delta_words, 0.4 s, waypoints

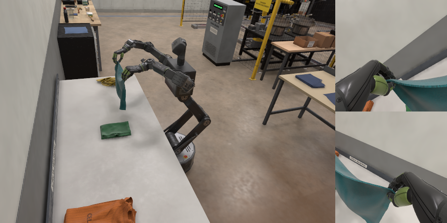R -370 830 1852, -12 87 -49, -79 -38 -48, 0, tips 15 44 122, 22 58 125, 4 57 124, -13 54 122, -28 56 109. L -253 788 1494, -52 82 -23, 76 57 33, 0, tips 15 -42 123, 21 -58 126, 4 -57 125, -12 -52 122, -27 -54 109. Base. Camera 2001, 5 58 81, 100 -8 0

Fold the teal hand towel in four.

R left 10 up 13 away 3 tipaway 6 cw 11 tipleft 11t502515494i499489496m500496498l500500500 L right 1 down 14 cw 2 close 1t502483492i499513495m500506497r500500500l500500500 B500500500
